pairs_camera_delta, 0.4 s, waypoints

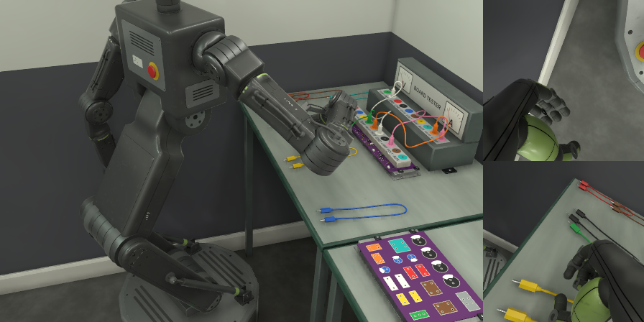R 196 -44 1556, -22 85 48, -27 -53 81, 12, tips 17 28 106, 18 66 108, 6 44 75, -10 41 66, -21 39 60. L -512 245 1859, -32 92 -20, 5 -20 -98, 36, tips 15 -21 124, 21 -72 126, 4 -73 125, -12 -73 122, -27 -75 109. Base. Camera 1668, -1 -83 -55

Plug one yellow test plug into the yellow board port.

R: position x=-41 y=+34 z=+21 rotation rx=-0.4 ry=-7.1 rz=-1.8 grip=+1 thumb thumb_x=+0 thumb_y=-1 thumb_z=+0 index index_x=-1 index_y=+1 index_z=+0 middle middle_x=+0 middle_y=+0 middle_z=+0 ring ring_x=+0 ring_y=+0 ring_z=+0 little little_x=+0 little_y=+0 little_z=-1 | L: position x=+0 y=+0 z=+0 grip=+1 thumb thumb_x=+0 thumb_y=+0 thumb_z=+0 index index_x=+0 index_y=+0 index_z=+0 middle middle_x=+0 middle_y=-1 middle_z=+0 ring ring_x=+0 ring_y=+0 ring_z=+0 little little_x=+0 little_y=-1 little_z=+0 | base forward=+0 left=+0 turn_left=+0.0
